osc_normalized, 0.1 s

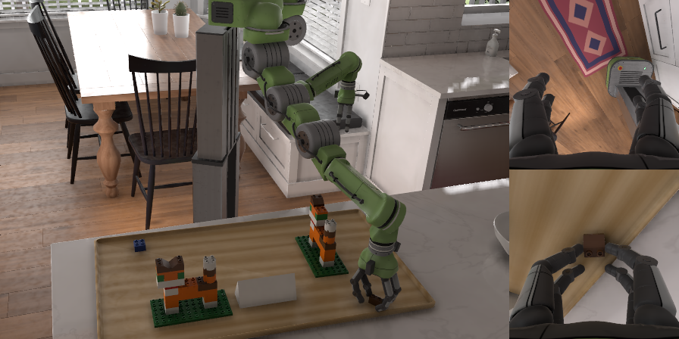R 470 -667 32, 1 -2 -100, 88 -48 2, 30, tips 18 -22 147, 18 24 147, -18 25 146, -18 -24 147. L 316 396 73, 0 0 -100, 0 -100 0, 126, tips 18 74 147, 18 -74 147, -18 -74 147, -18 74 147. Base. Camera 381 -1862 982, -17 87 -46, 98 20 3

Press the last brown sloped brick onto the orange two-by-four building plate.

[0.000, 0.000, 0.000, 0.000, 0.000, 0.000, 0.80, -0.001, 0.003, -0.008, 0.000, -0.006, -0.011, 0.000, -0.001, -0.007, 0.000, 0.003, -0.009, 0.000, 0.000, 0.000, 0.000, 0.000, 0.000, -1.00, 0.000, 0.000, 0.000, 0.000, 0.000, 0.000, 0.000, 0.000, 0.000, 0.000, 0.000, 0.000, 0.000, 0.000, 0.000]
